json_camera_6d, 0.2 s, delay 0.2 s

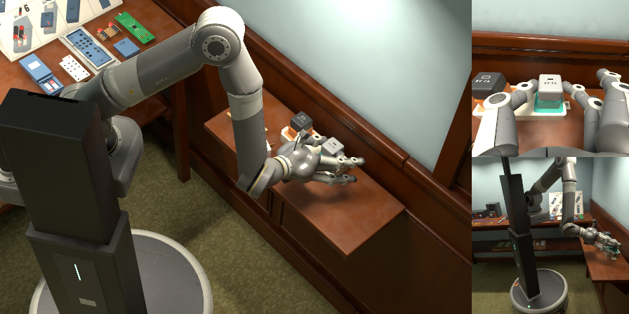R 250 -22 1973, 73 -26 63, 63 61 -48, 40, tips 0 -33 175, 30 94 176, 0 30 178, -30 95 176. Base. Camera 1652, 1 -60 -80
{"arm": {"position": [0.250, -0.022, 1.973], "rotation": [0.263, -0.746, -0.612, 0.626, 0.615, -0.479], "gripper": 0.040, "thumb": [0.000, -0.033, 0.175], "index": [0.030, 0.094, 0.176], "middle": [0.000, 0.030, 0.178], "ring": [-0.030, 0.095, 0.176]}, "base": [0.000, 0.000, 0.000]}

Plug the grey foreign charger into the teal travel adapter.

{"arm": {"position": [0.250, -0.023, 1.970], "rotation": [0.262, -0.746, -0.613, 0.627, 0.614, -0.480], "gripper": 0.055, "thumb": [0.000, -0.042, 0.176], "index": [0.030, 0.103, 0.172], "middle": [0.000, 0.040, 0.179], "ring": [-0.030, 0.103, 0.172]}, "base": [0.000, 0.000, 0.000]}
